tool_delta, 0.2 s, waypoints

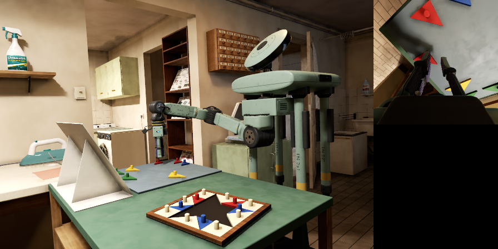R -155 229 1311, 1 100 -1, 7 -1 -100, 24. Base. Camera 294, 0 6 100, 100 5 0

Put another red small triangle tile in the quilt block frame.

R489475505501499500500 B500500500
